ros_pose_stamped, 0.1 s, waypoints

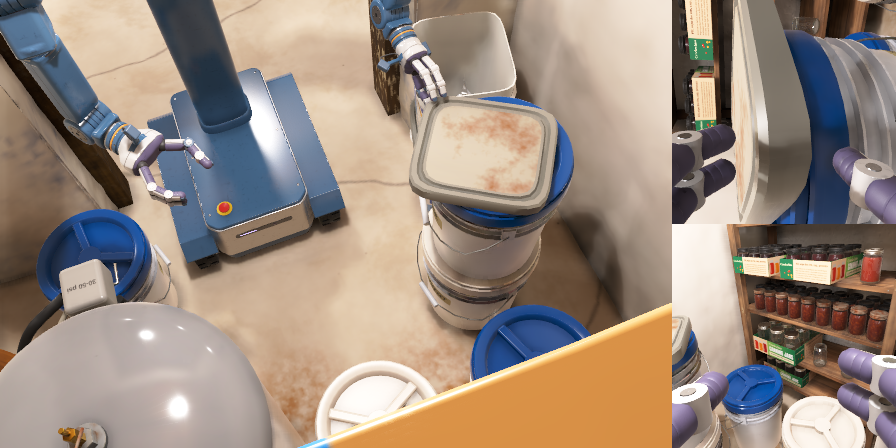R 589 -78 968, 75 63 -20, 65 -76 0, 66, tips 0 -42 146, 12 40 146, -12 40 146. L 470 464 793, 95 7 -29, -29 -2 -96, 59, tips 0 39 146, 12 -37 147, -12 -37 147. Camera 1345 49 2024, -47 8 -88, 33 94 -9
right_pose: {position: {x: 0.5886, y: -0.0778, z: 0.9681}, orientation: {x: -0.726, y: -0.266, z: -0.596, w: 0.217}}
right_gripper: {position: 0.0658}
right_thumb: {thumb_x: 0.0000, thumb_y: -0.0425, thumb_z: 0.1455}
right_index: {index_x: 0.0115, index_y: 0.0404, index_z: 0.1465}
right_middle: {middle_x: -0.0115, middle_y: 0.0404, middle_z: 0.1465}
left_pose: {position: {x: 0.4703, y: 0.4638, z: 0.7928}, orientation: {x: -0.588, y: 0.547, z: -0.405, w: 0.436}}
left_gripper: {position: 0.0588}
left_thumb: {thumb_x: 0.0000, thumb_y: 0.0387, thumb_z: 0.1458}
left_index: {index_x: 0.0115, index_y: -0.0371, index_z: 0.1468}
left_middle: {middle_x: -0.0115, middle_y: -0.0373, middle_z: 0.1466}

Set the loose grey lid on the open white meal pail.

right_pose: {position: {x: 0.5885, y: -0.0783, z: 0.9679}, orientation: {x: -0.726, y: -0.266, z: -0.596, w: 0.217}}
right_gripper: {position: 0.0663}
right_thumb: {thumb_x: 0.0000, thumb_y: -0.0422, thumb_z: 0.1455}
right_index: {index_x: 0.0115, index_y: 0.0397, index_z: 0.1465}
right_middle: {middle_x: -0.0115, middle_y: 0.0397, middle_z: 0.1465}
left_pose: {position: {x: 0.4728, y: 0.4637, z: 0.7929}, orientation: {x: -0.588, y: 0.548, z: -0.405, w: 0.436}}
left_gripper: {position: 0.0596}
left_thumb: {thumb_x: 0.0000, thumb_y: 0.0392, thumb_z: 0.1453}
left_index: {index_x: 0.0115, index_y: -0.0374, index_z: 0.1469}
left_middle: {middle_x: -0.0115, middle_y: -0.0376, middle_z: 0.1467}
